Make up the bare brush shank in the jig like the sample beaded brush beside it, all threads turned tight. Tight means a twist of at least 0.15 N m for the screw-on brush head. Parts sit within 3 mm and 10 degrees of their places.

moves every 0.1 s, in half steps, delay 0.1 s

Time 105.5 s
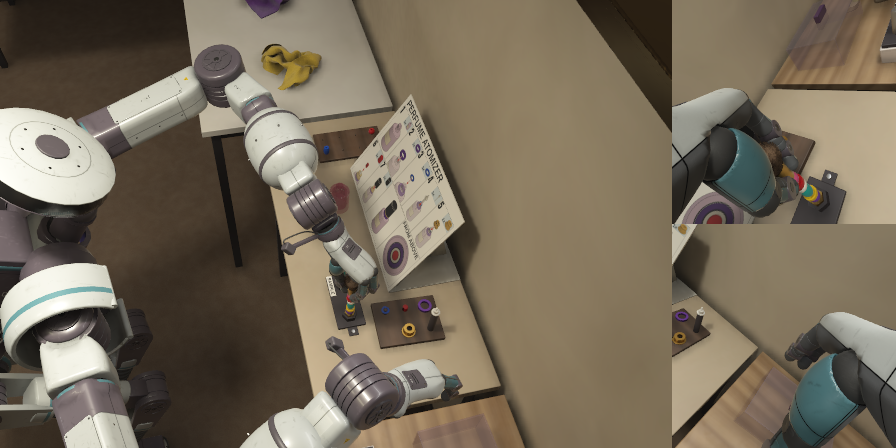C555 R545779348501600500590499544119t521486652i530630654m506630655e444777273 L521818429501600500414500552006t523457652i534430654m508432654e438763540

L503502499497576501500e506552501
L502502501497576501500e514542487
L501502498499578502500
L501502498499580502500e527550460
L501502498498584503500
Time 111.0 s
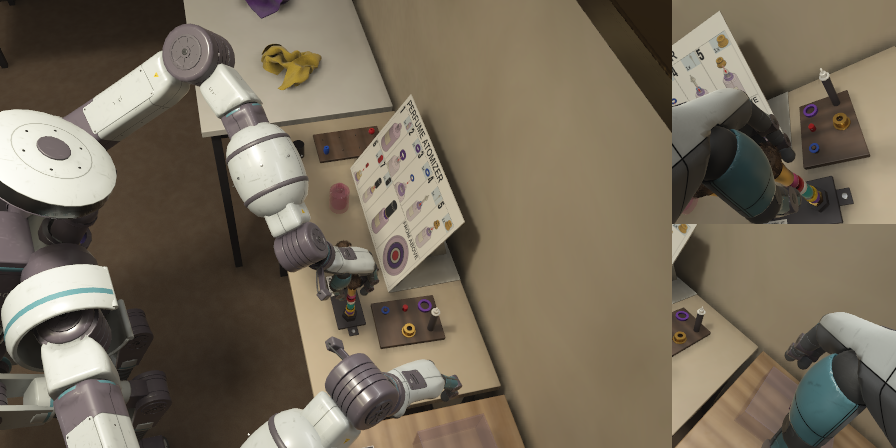C555 R545779348501600500590499544119t521486652i530630654m506630655e444778274 L521819429501600499418500443030t521468654i534417655m509417654e436718503

L499502495503388502500e581652459
L498506496502386504500e569644445
L499506497502384504500
L498504499502390504500t500497500i500503500m500502500e522532414
L498500496503410502500t500494500i500506500m500505500e506488418
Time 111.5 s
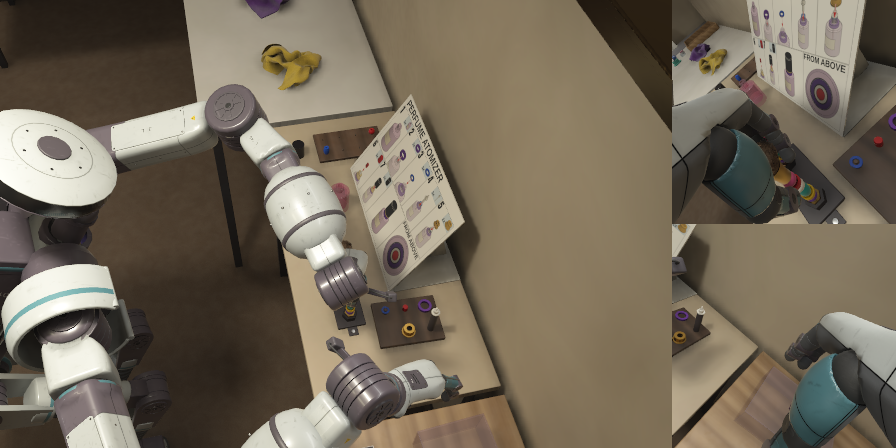C555 R546779348501600500590499544119t521486652i530630654m506630655e444778274 L521819428501600499505499400030t521467654i534417655m509417654e454750492

L498496499502430501500e499476437
L500498500499442502500t500495500i500506500m500505500e498482452
L499502502499446502500t500495500i500506500m500505500e488456440
L500502500499450502500t500495500i500506500m500505500e476430417
L502494501500464500500t500495500i500506500m500505500e475434423
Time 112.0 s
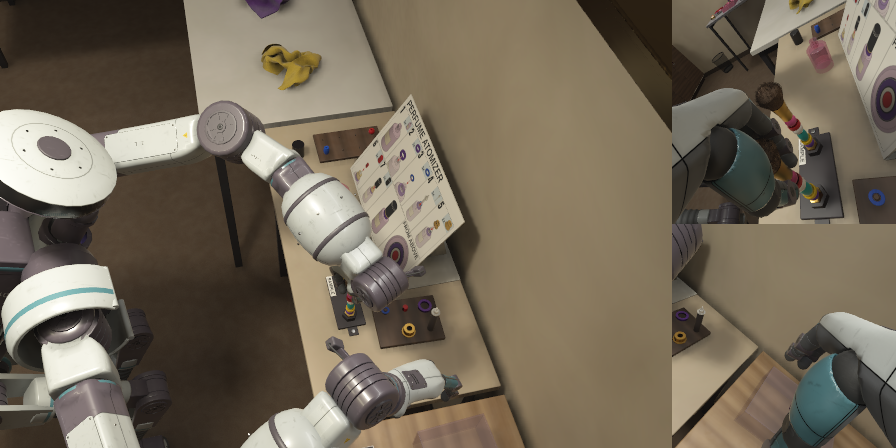C555 R546779348501600500590499544119t521486652i530630654m506630655e444778274 L521820428500600500560500420014t521459654i534426655m509424655e454745476

L502494501t500499500i500502500m500505500
L501498503500496500500m500505499
Lt501492498i499505499m500502499
Lt502477492i498512496m500507496
Lt503469488i497515494m499511494
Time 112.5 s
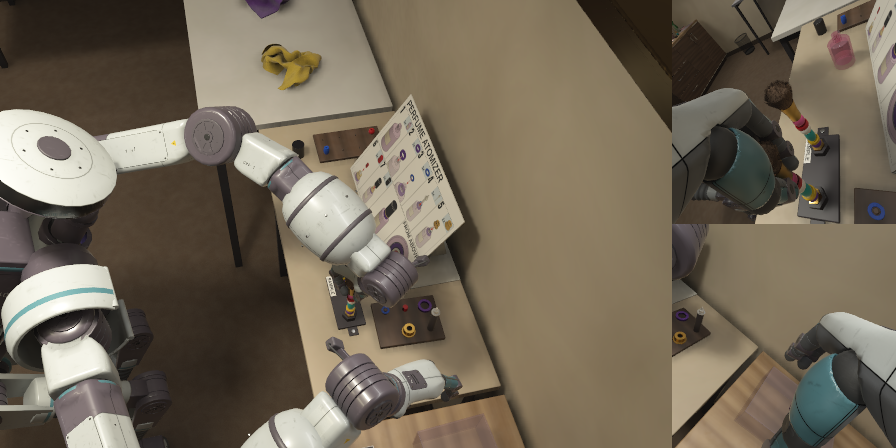C555 R546779348501600500590499544119t521486652i530630654m506630655e444778274 L521819429501600500569500428008t521458654i534429655m509429655e450737467

Lt503472489
Li497515494m499512494
Lt504473490
hold
hold
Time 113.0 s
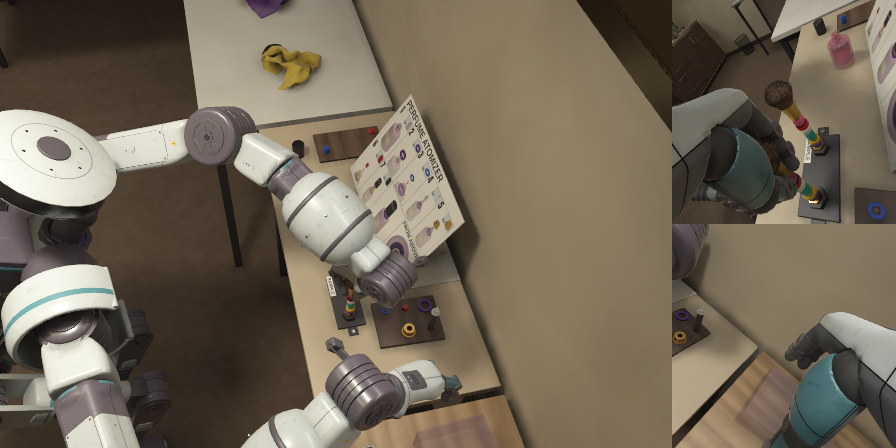C555 R546779348501600500590499544119t521486652i530630654m506630655e444778274 L521819429500600500569500428005t520455653i535431655m508429654e450737467

hold
L498498499497520501500e500496516
L497500498497544501500t505472489m499513494e504502537
L497500498499572502500t505470488i496516494e509520568
L497500498500592500500t505466485i495518492m499515492e511536597
L498502499498608499500t505463483i495520491m499517491e515560617
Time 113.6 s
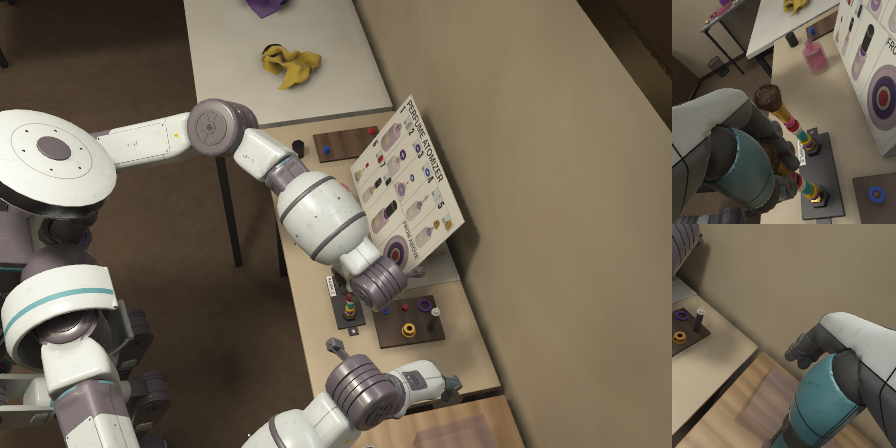C555 R545779348501600500590499544119t521486652i530630654m506630655e444778274 L521819428499600499546500411005t521455653i535431655m508429654e451738474

L498502499498614499500e508566627
L497500501498618499500e495550624
L497498501498622499500t503467485i494516493e482530623
L497500501498624499500e472528629
L499500502497624498500
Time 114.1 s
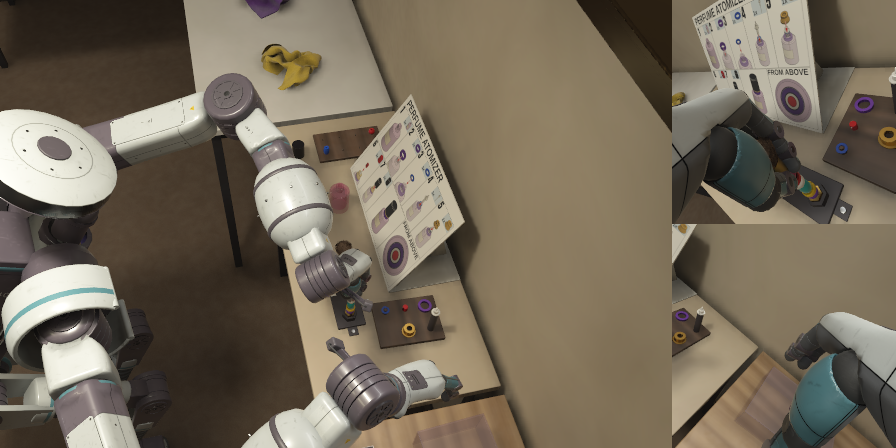C555 R546779348501600500590499544119t521486652i530630654m506630655e444778274 L520819428499600500450499414000t523451652i535433654m506429654e451750503

L500502504496620500500t503467484e456528627
L500500504496616500500
L501502503496610500500e457540602
L501502503496600500500
L501502503496592500500e468532563
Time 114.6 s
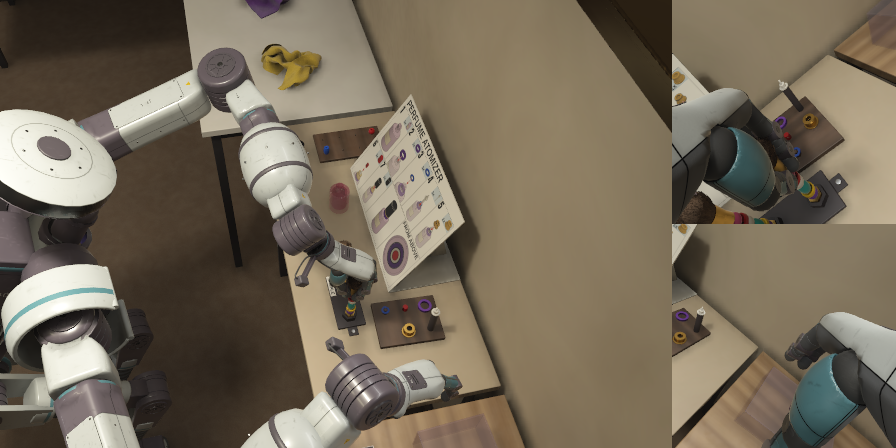C555 R545779348501600500590499544119t521486652i530630654m506630655e444778274 L520819429500600501400500500000t524451652i534432655m506429654e442757532

Re502500501 L502502501496586500500e474500541
Re502506501 L502500501495580501500e483496525
L502502501496574502500
L504500500496572502500
L504502500496574502500e517572494
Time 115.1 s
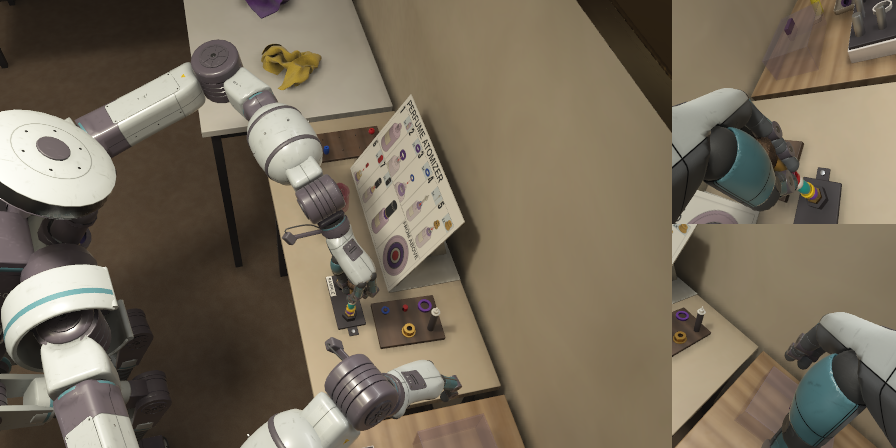C555 R545778348501600500590499544119t521486652i530630654m506630655e444778274 L520819429500600501426500568000t524451652i534431655m506429654e437761541

L503500499497574501500
L502500497497576501500
L502500497499582502500e534558448
L502500497499590502500
L502498497499598502500e550528406
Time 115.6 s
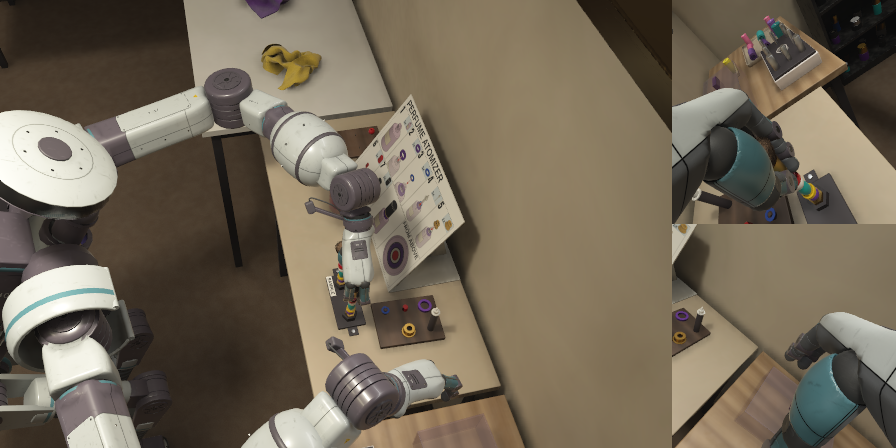C555 R546778348501600500590499544119t521486652i530630654m506630655e444779274 L521819430501600500485500599000t524451652i534432655m506429654e443778535

L501498494499606502500
L500498493502614501500e554494367
L500498493503620499500
L500498493503618499500e542470356
L497498494503600502500e528456380
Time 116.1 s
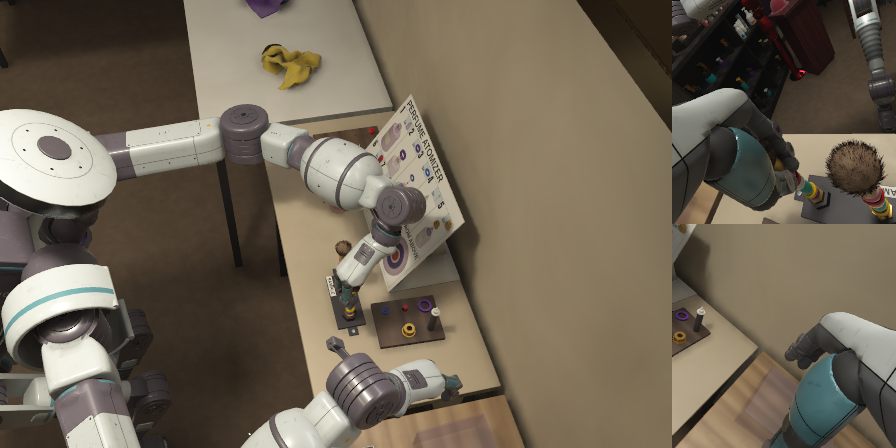C555 R546779348501600500590499544119t521486652i530630654m506630655e444778274 L522819429501600498563501577000t524451652i534431655m506429654e455782508

L497498494504582500500e510414411
L498498496503572499500m501517491e501386422
L498496499503566499500t502474488i497514494m501514493e494386427
L499496502503556499500t499494496i499500498m502503496e489408436
L499496502503538499500t498513501i501490500m503491500
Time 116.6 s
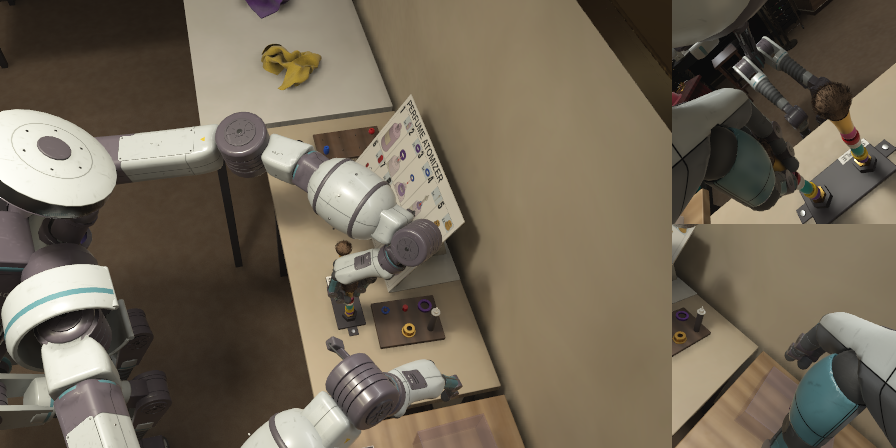C555 R545779348501600500590499544119t521486652i530630654m506630655e444778274 L521820428500600498600501503000t524450652i534431655m505429654e458762485

Lt498517501i501487500m502488500e496472479
L499496502t497519502i500487500m502489501
Lt499509501i498491500m502493501
Lt500502500i499498500m501499500
Lt500499500
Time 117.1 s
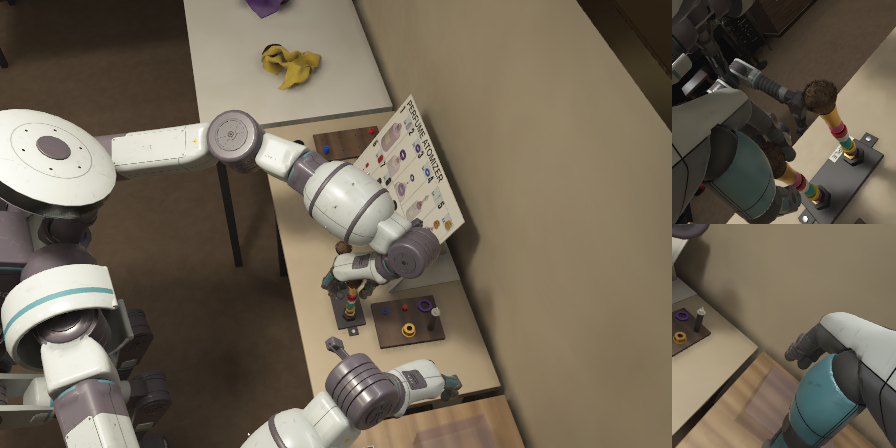C555 R545778348501600500590499544119t521486652i530630654m506630655e444778274 L521819429500600499599500486033t521469653i534415654m508416655e456755479

Li500502500
Lm500501500
hold
hold
hold
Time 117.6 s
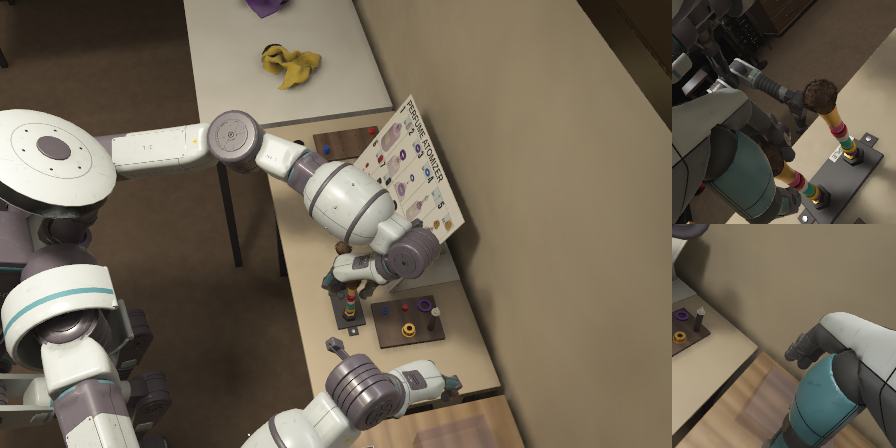C555 R545779348501600500590499544119t521486652i530630654m506630655e444778274 L521819428500600499599500486031t521468653i534417654m509417654e456755479

L501502498501482498500e502520520
L501504498501460498500e507538539
L502504504501430498500
L502502504500408500500
L502498504497396501500e487524610
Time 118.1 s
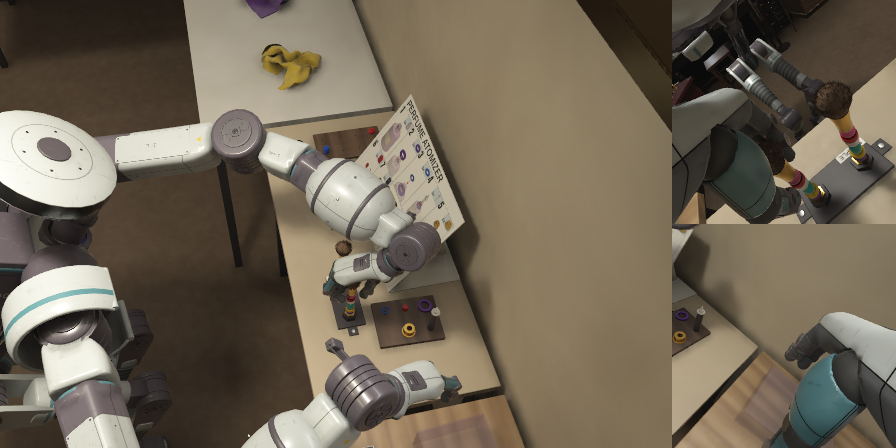C555 R546779348501600500590499544119t521486652i530630654m506630655e444779274 L521820428501600500599499512031t521468653i534417654m509417654e457760486

L499500502497394501500
L500500504497390501500
Re500502500 L498500503496386500500e451480636
L500498504497384498500
L498498503497386498500e437432605
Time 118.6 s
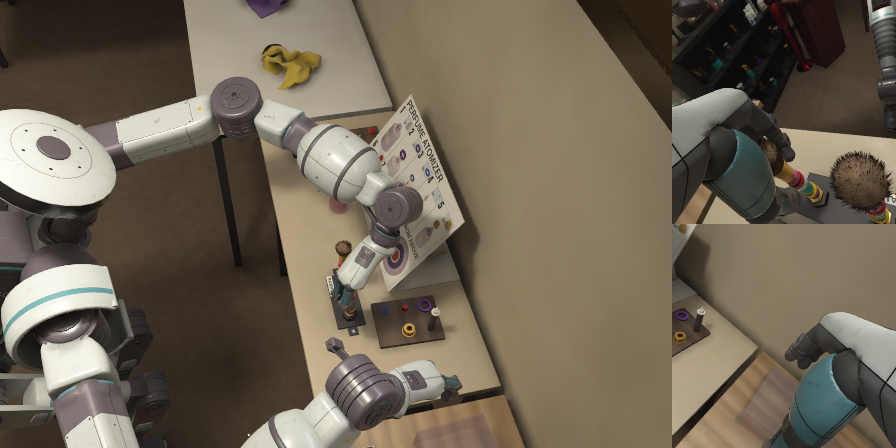C555 R546779348501600500590499544119t521486652i530630654m506630655e444778274 L522820429500600502547498588031t521468653i534417654m509417654e450761515

L496498502497394498500
L496498502495404497500e441394542
L497500501497412498500
L499500502498422496500e451360465
L499498502499430497500
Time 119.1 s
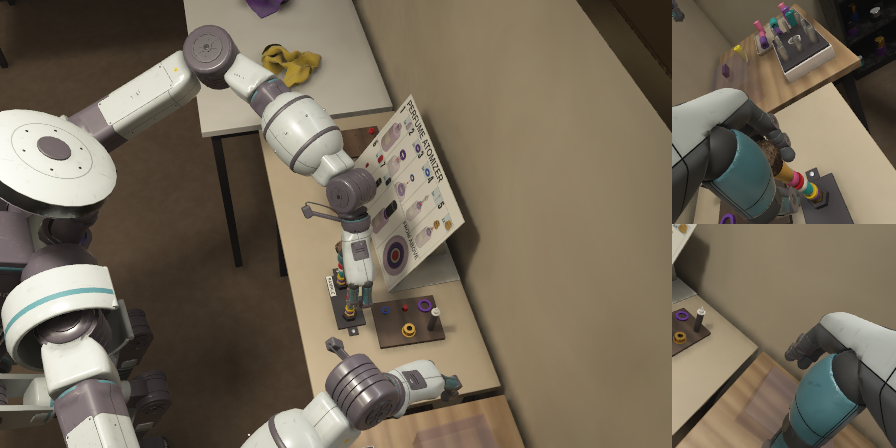C555 R545779348501600500590499544119t521486652i530630654m506630655e444778274 L521820429499600501460499592031t521468653i534417654m509417654e436738530

L499498502499436497500e461374420
L498500503501440498500e463388405
L500500504501448498500e468410408
L498500503501456498500e479444437
L499500502501462498500e491478472
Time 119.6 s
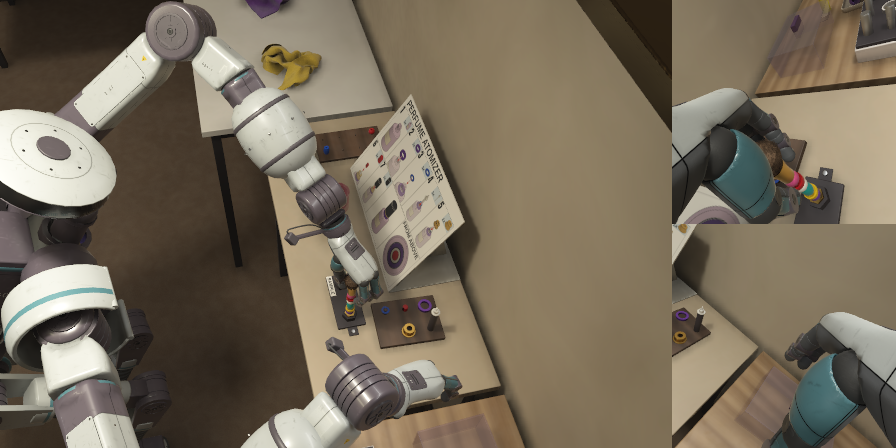C555 R545779348501600500590499544119t521486652i530630654m506630655e444778274 L521820429500600500418500557031t521468653i534417654m509417654e427708510

L499500502501462498500e498492487
L502500501501462498500e501496487
L498500499500462500500e502496485
L498500499502452501500e507500481
L499500497502432501500e518512480
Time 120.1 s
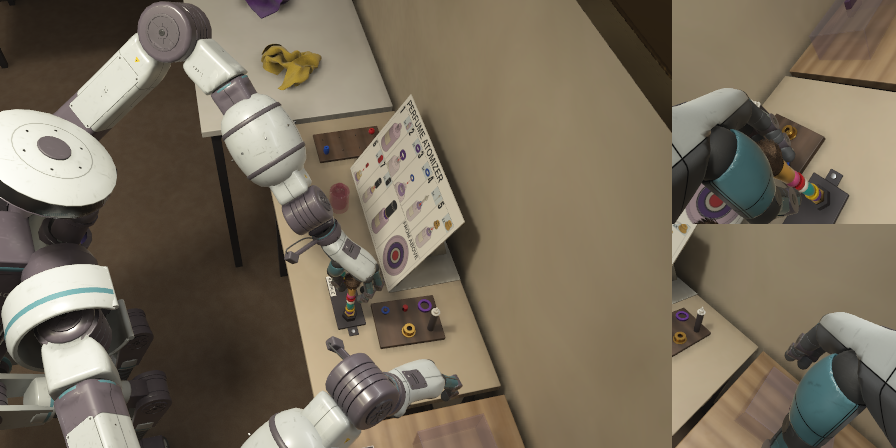C555 R546779348501600500590499544119t521486652i530630654m506630655e444778274 L521820429500600499404500526031t521468653i534417654m509417654e426705506

L499500497501418498500e534532485
L500502496501408498500e549556487
L500502496501400498500e565580484
L499504495502392501500e576604477
L497502494502390501500e583626469
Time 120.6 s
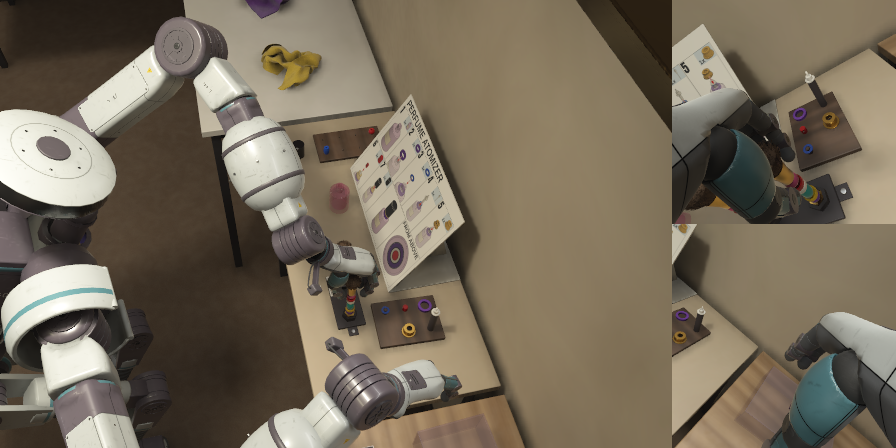C555 R545779348501600500590499544119t521486652i530630654m506630655e444778274 L521819429501600499410500455031t521468653i534417654m509417654e435716503

L497502494502388504500e582646462
L497502494502386504500e576658452
L498504496502384504500t500497500i500503500m500504500
L499506497502382504500t500496500i500504500m500505500e529552413
L500502496503400502500t500496500i500504500m500505500e509496413
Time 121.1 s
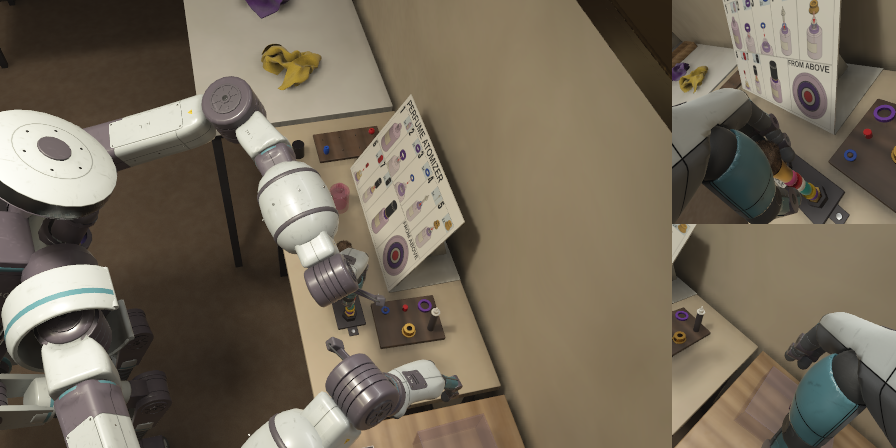C555 R546779348501600500590499544119t521486652i530630654m506630655e444778274 L521819428501600498489499401029t521467653i534417654m509418654e453749494

L499498495502426501500t500496500i500504500m500505500e501482434
L498498499499458502500t500496500i500504500m500505500e500488463
L500500500499482502500t500496500i500504500m500505500
L502500501t500496500i500505500m500505500
Lt500496500i500505500m500505500
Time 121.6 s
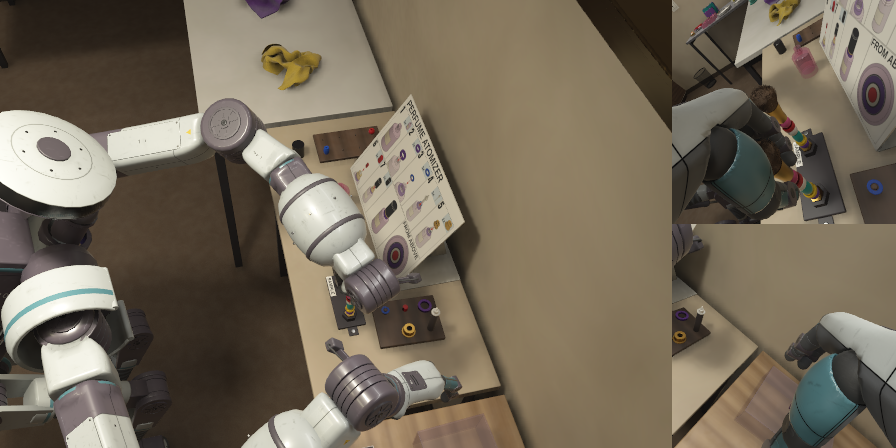C555 R545779348501600500590499544119t521486652i530630654m506630655e444779274 L521819428501600500545499411015t521461653i534424654m509426655e454748480

Lt500496500i500505500m500505500
Lt500499500i500501500m500501500
Lt501484495i498507497m500506496
Lt503471488i497513494m499512492
L500502500500512500500t505463484i497517493m498516491
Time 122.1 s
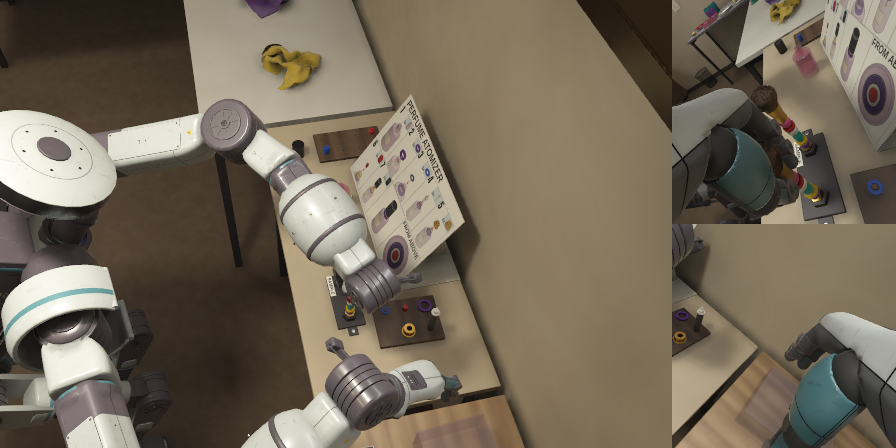C555 R545779348501600500590499544119t521486652i530630654m506630655e444779274 L521819428500600500545499411009t521458653i534427655m509430655e454748480

L499500502500530500500t505466485e499500522
L497500501500560500500i496520492e500508544
L496500502500590500500t504471487i495523491m501509497e496514574
L496500502500610500500t503472487i494525490m501507498e489506591
L498500503499616502500
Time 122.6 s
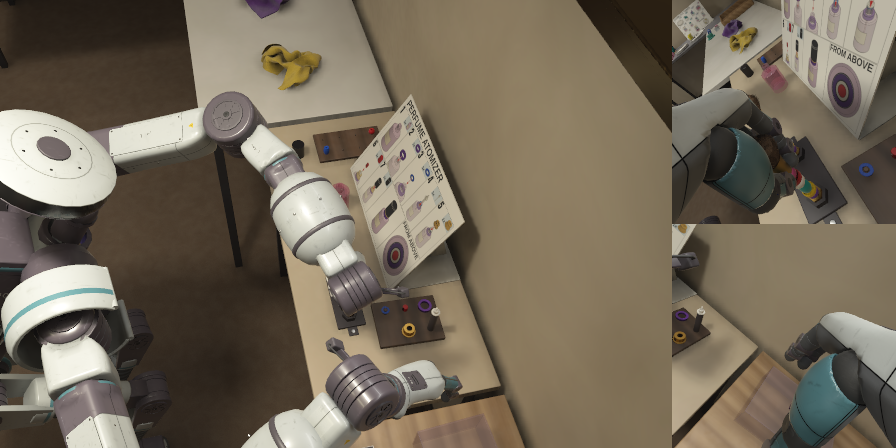C555 R546779348501600500590499544119t521486652i530630654m506630655e444778274 L520820428500600500507500400000t522451651i535426655m507439650e454749488

L498500503499618502500e477514616
L498502503497618501500t502471486m500504497
L500502504497618501500e464518622
L501502505497618501500e455514622
L500502504497614501500
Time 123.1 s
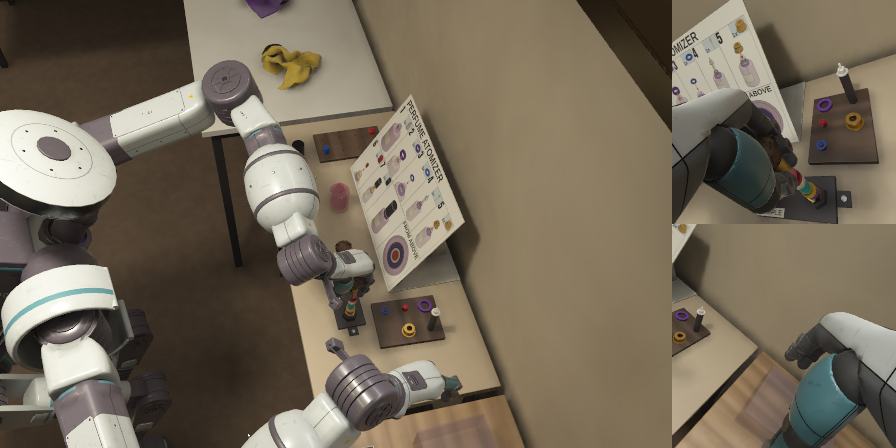C555 R546779348501600500590499544119t521486652i530630654m506630655e444778274 L521819428500600500418500443000t524451651i533424656m508440650e448751516

L501502505497608501500t500471487m500503499e457536602
Re503504502 L501502505498600499500e459504575
L504502505498588499500e462466545
L502502504499578502500e470462529
L505502503499574502500e485498522
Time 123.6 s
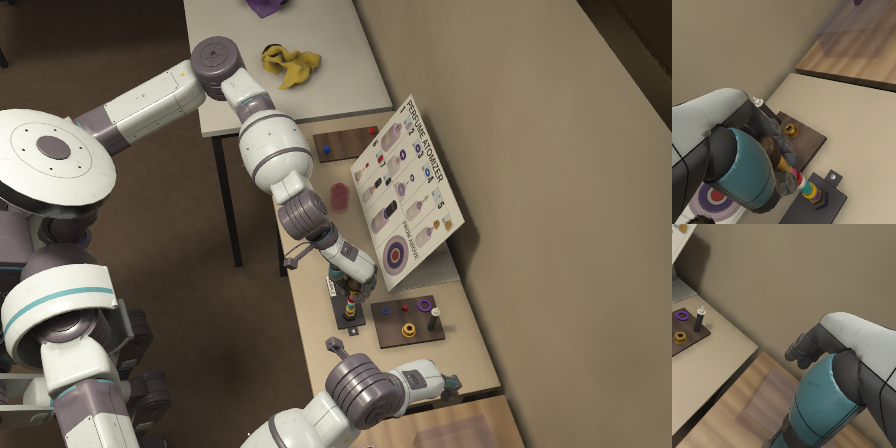C555 R545779348501600500590499544119t521486652i530630654m506630655e444778274 L520819429501600501405501530000t523451651i533424656m508439651e438752536

L505502503497572501500
L507502504497570501500i496528488m500503499
L506502501499568502500
L504502498499572502500e522574490
L503502495499576502500
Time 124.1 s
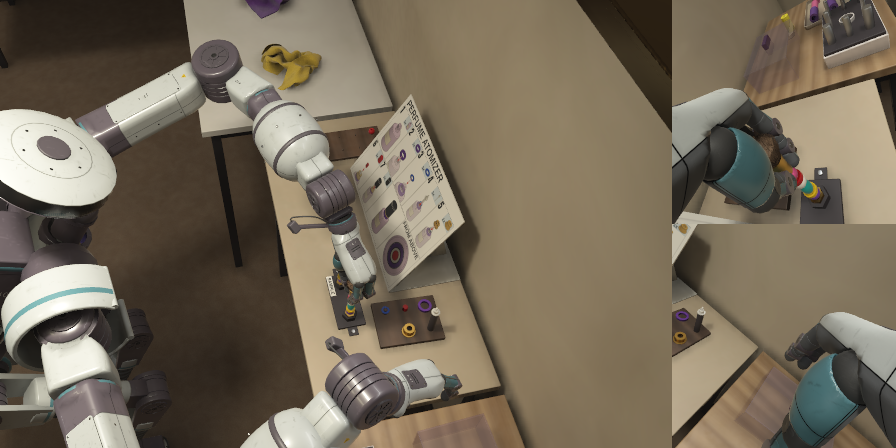C555 R545778348501600500590499544119t521486652i530630654m506630655e444778274 L521819430501600500441500581000t522450651i537427655m508438652e437762541

L502502497499578502500
L502502497499584502500e541560441
L503500495500594500500
L501500494502604501500e554528395
L501500494502612501500
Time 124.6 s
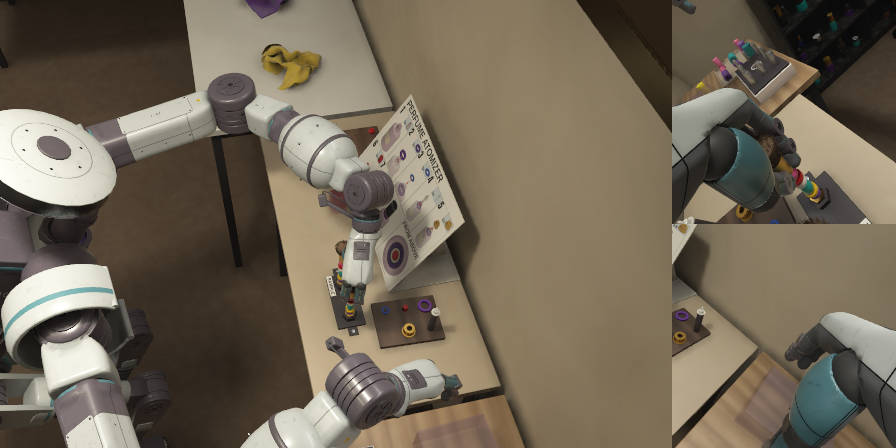C555 R545778348501600500590499544119t521486652i530630654m506630655e444778274 L522819430501600500509500600000t522450651i538428655m508438652e446778530

L501500494502614501500e550494365
L500500493503612502500e543478361
L499498495503604502500e529454374
L498498496503592502500e521456392
L498498496504580500500i491526488m500504498e510434411
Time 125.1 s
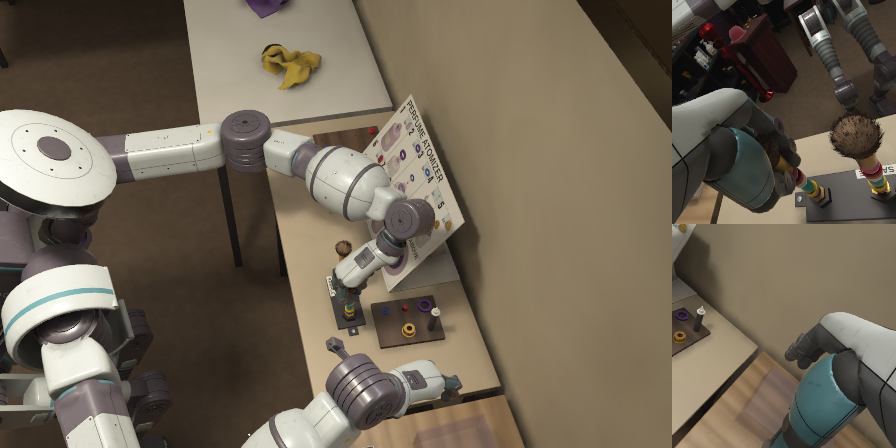C555 R546779348501600500590499544119t521486652i530630654m506630655e444778274 L522820429501600498587500549000t521450651i538428655m508438652e457777499

L497498498504574500500t503470487i491528488m500506498e498406420
Re500498500 L497498498503564499500e492400430
L496498500502552501500t501471487m500507498e490422441
L494498499502532501500
L497498498t499478490i494519492m500503498
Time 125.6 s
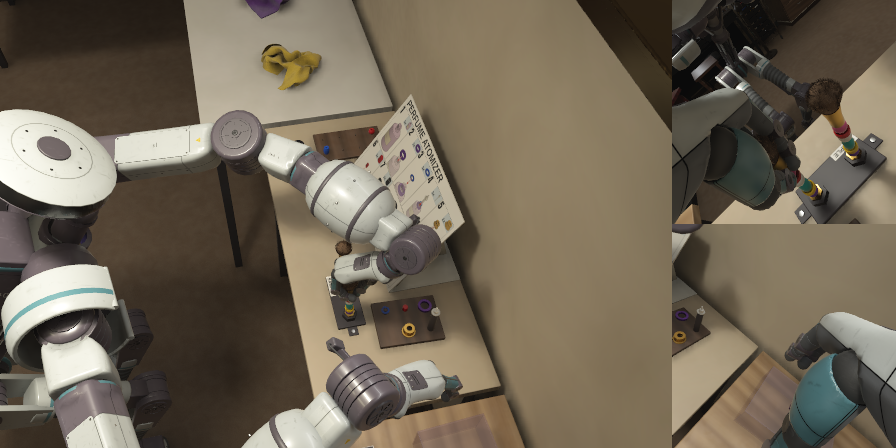C555 R546779348501600500590499544119t521486652i530630654m506630655e444778274 L522820428501600500600499492000t524448651i536430654m507440652e457757481

Lt499492497i498507497m500500499
Lt499500500i500501500m500499500
Lt499501500i499500500m500498501
Li499500500
Lt499500499i499500499m500497500
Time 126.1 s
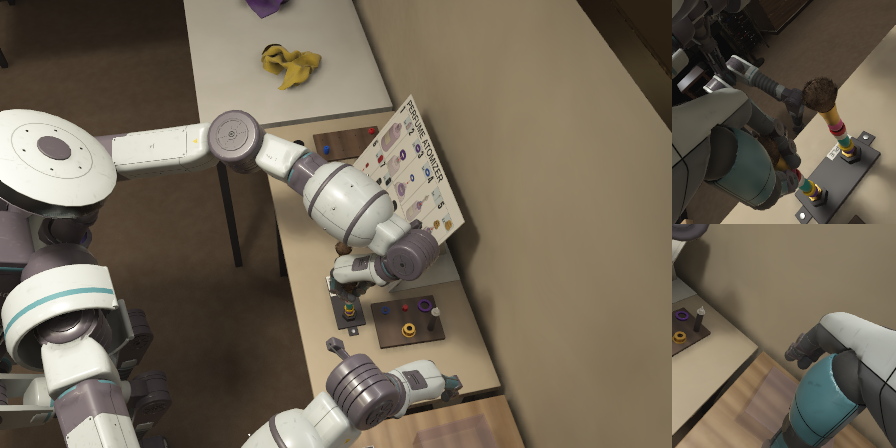C555 R546779348501600500590499544119t521486652i530630654m506630655e444778274 L521820428502600500599498486000t525450652i537428655m506440652e457755480

Lt499502499i499499499m500495500
Lt498508500i499495499m500486501
Lt497514501i497491499m502480502
L496498500499500502500t498514502i497488500m502474503
Li495490499m504475503
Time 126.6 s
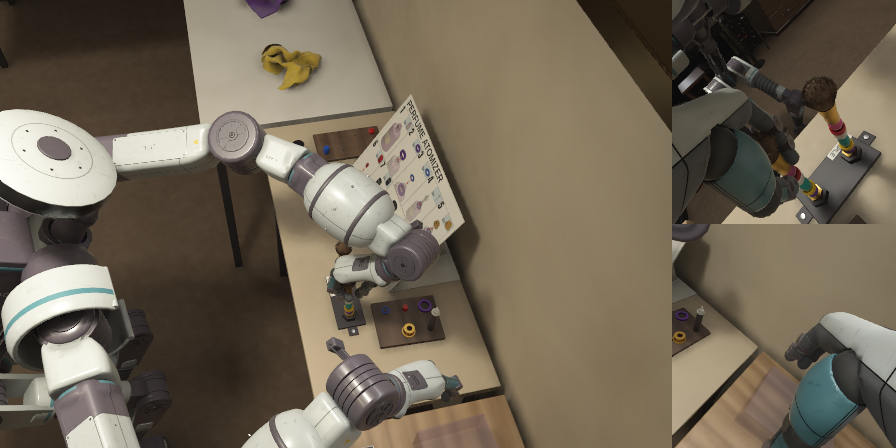C555 R546779348501600500590499544119t521486652i530630654m506630655e444778274 L522820428501600500599499486011t523458652i537421654m506431651e457756479

L497498501t499504501m504481503
Li499502500m501500501
Li501505501m499508500
hold
hold
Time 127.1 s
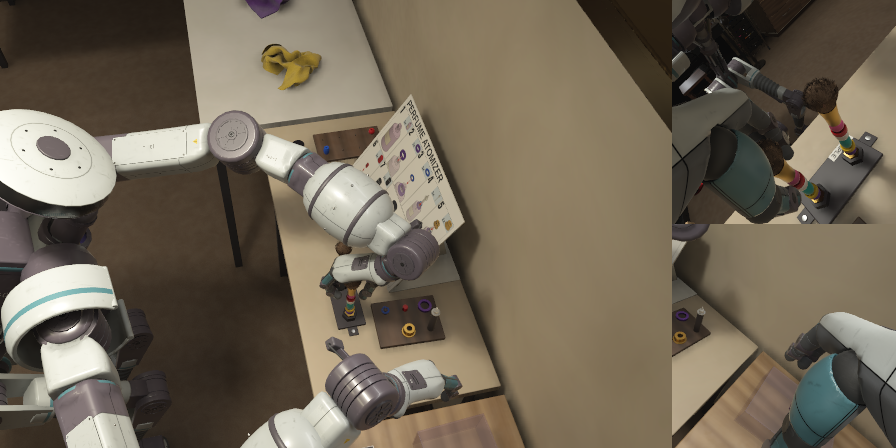C555 R545779348501600500590499544119t521486652i530630654m506630655e444778274 L521819428501600500599499486033t521467653i533415654m510412655e457756480

L500500500m500502500
L500500500500496500500
L500500500500480500500e504518516
Re498502499 L502500501500460500500e505536535
L503502502500432500500
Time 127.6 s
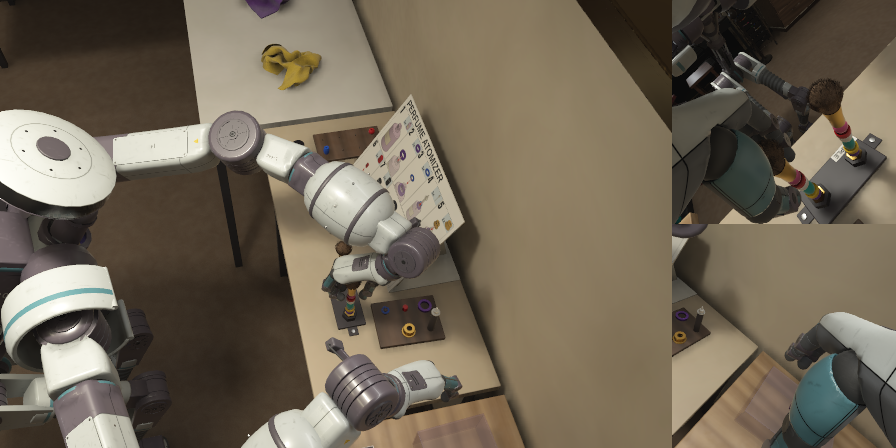C555 R545779348501600500590499544119t521486652i530630654m506630655e444778274 L521819428501600500600499495030t521467653i534417654m509417654e457757481

L502502504499410502500t500499500
L501500505497394501500t500496500i500503500m500503500e484506611
L501500505498386499500t500495500i500504500m500505500
L500498504498398499500t500494500i500504500
L499498502496424500500t500495500i500504500m500505500e472514600
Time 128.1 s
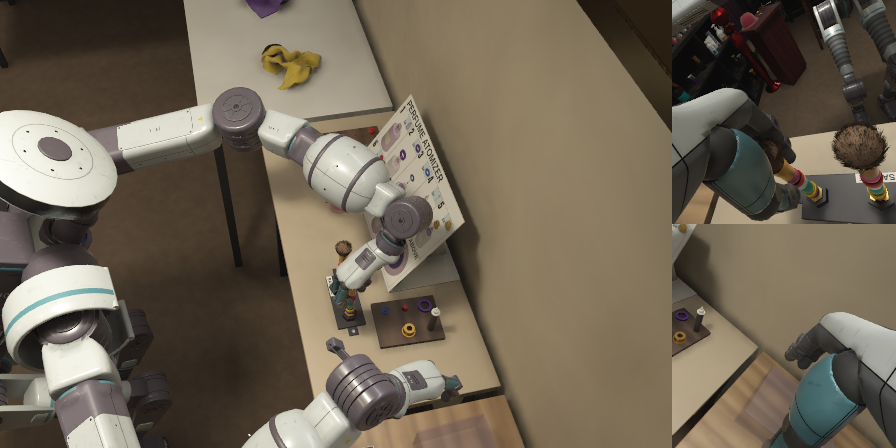C555 R546779348501600500590499544119t521486652i530630654m506630655e444779274 L522820429500600502570499572022t521463654i534420654m509421654e454761502

L500498500496454500500t500495500i500504500m500505500
L501500498496480500500t500495500i500505500m500505500
L501500498t500495500i500505500m500505500e498510511
Lt500500499i499500500m500505500
Lt500500499i500499499m500505500
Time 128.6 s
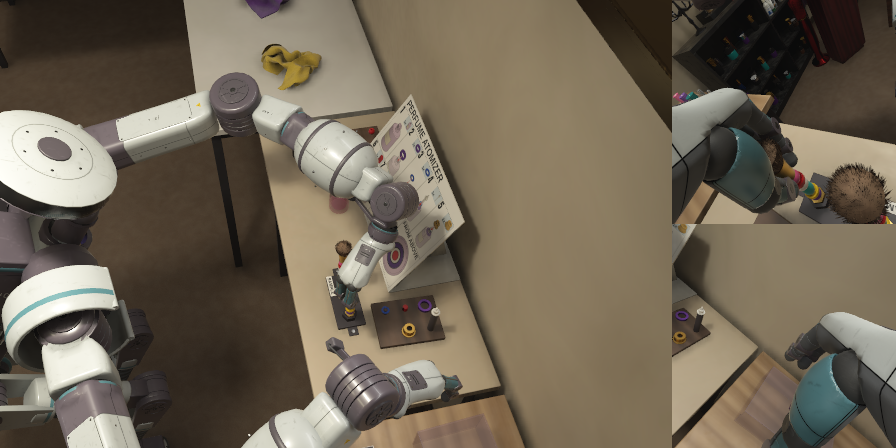C555 R546779348501600500590499544119t521486652i530630654m506630655e444779274 L522819429500600500547500588011t521458654i534425655m509428654e450763516

Lm500505500
Lt501492498i500505499m500503499
Lt502480494i499510498m499506496
L500500500500512500500m499506496e507514488
L498500499500532500500t502480493i498511496m499507496e516532468
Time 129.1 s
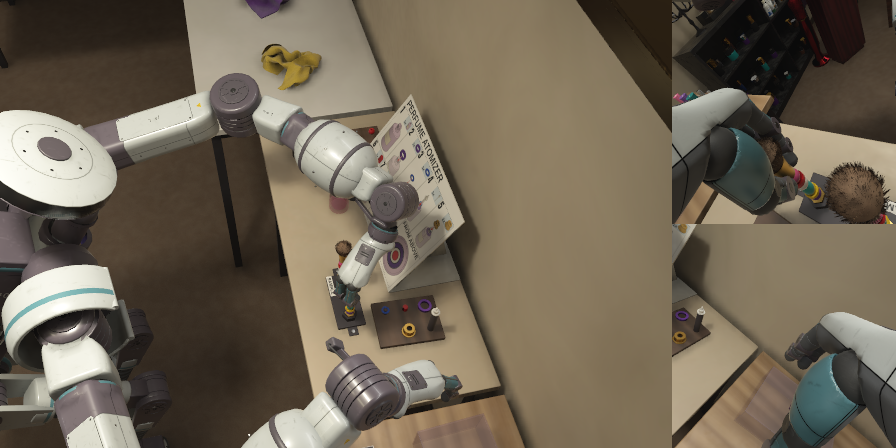C555 R546779348501600500590499544119t521486652i530630654m506630655e444779274 L522819429500600499548500588005t522455652i534424655m509434653e450764517

L499500497500564500500t502479492i497515495
L500500496503594499500t503476490i496517493m500506497e536518387
L500498493503604499500t502473488i496519492m500506497
L497496494502594501500t501470486i496522491e521494392
L496498495502584501500t500469485i496525491e509464408
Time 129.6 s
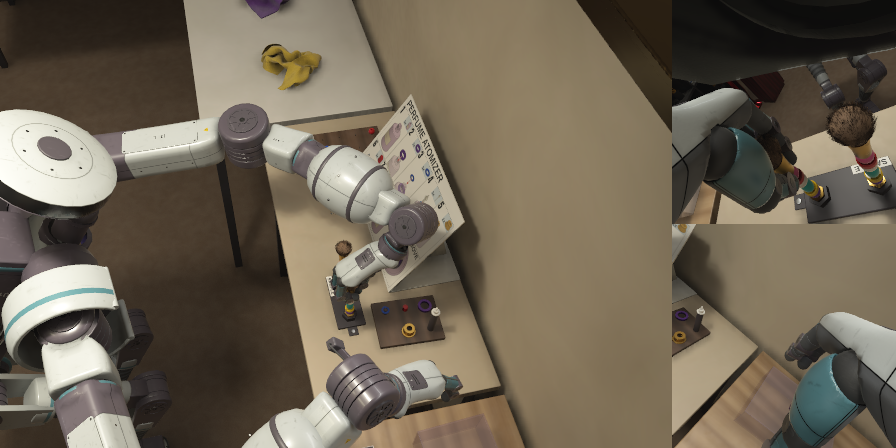C555 R546779348501600500590499544119t521486652i530630654m506630655e444778274 L522820428500600498592500540001t525452652i534422655m508440650e457770498

Re498500499 L497498498503574499500t501469486m499507496e500430419
L496496500503564499500i496526490m499506497e493418429
L497496501503546499500e492438449
L498496499503524499500t498471487i496527490
Lt498484494i498516495m500502499
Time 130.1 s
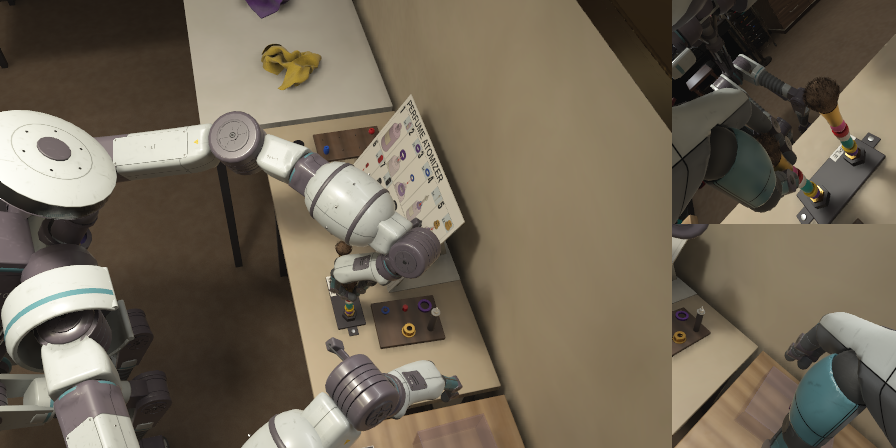C555 R545779348501600500590499544119t521486652i530630654m506630655e444778274 L521820428500600499599500488000t526450651i533422655m508444648e457757480

Lt499499500i500502500m500499500
Lt499501500i500499500
Lm500498500
Lt499500499i500500499
Lt499500499i500500499m500498500
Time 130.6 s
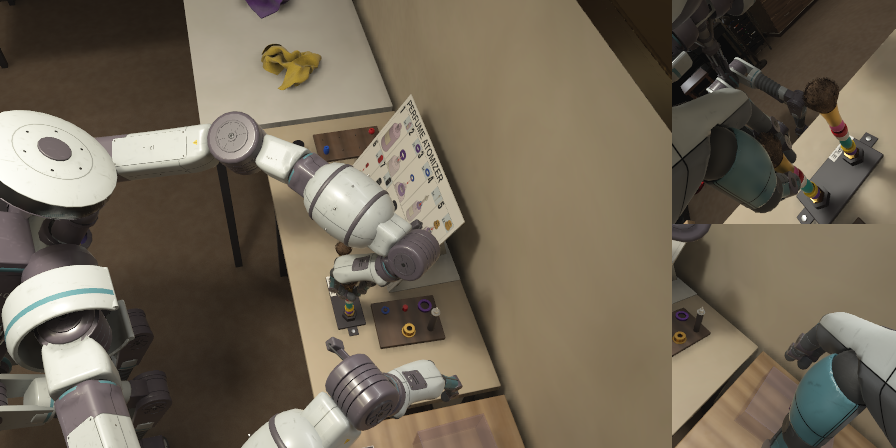C555 R545779348501600500590499544119t521486652i530630654m506630655e444779274 L521819428500600500599500487002t527453652i534419656m508443648e457756479

Lt499504499i499497499m501494501
Lt497510501i499494499m501481504
Lt496514501i500492499m501477505
Lt496510502i500496500m501481505
Li501501500m500491503
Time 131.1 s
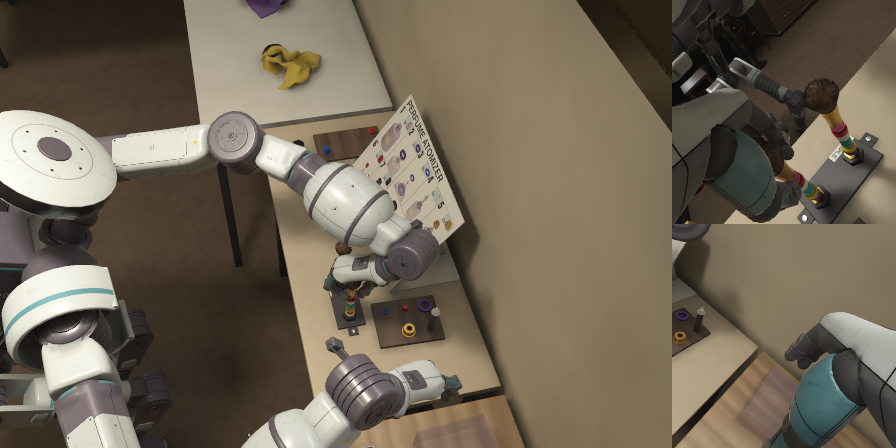C555 R545779348501600500590499544119t521486652i530630654m506630655e444779274 L521819428500600500599500486027t523464652i533412654m509422652e457755479

Li500504500
Li500504500
Li500503500
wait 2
Lt500503500i500497500m500497500
Lt500507500i500494500m500494500
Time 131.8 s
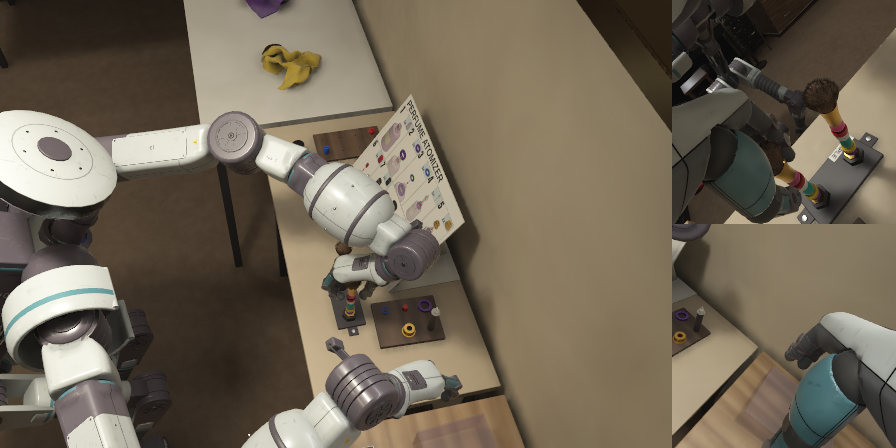C555 R545779348501600500590499544119t521486652i530630654m506630655e444779274 L521819428500600500599500486030t522467654i534417655m509417655e457755479

Lt500510500i500491500m500491500
Lt500509500i500491500m500491500
hold
hold
hold
